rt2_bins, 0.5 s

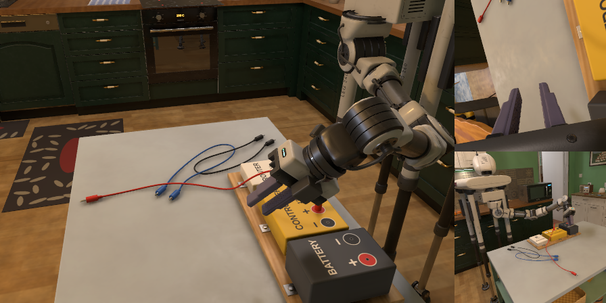R 759 363 143, 52 -43 -74, -75 18 -64, 26. Base. Camera 1036 821 544, -37 -79 -49, -91 42 0

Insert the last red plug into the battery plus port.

0 177 58 116 178 126 75 196 128 128 128
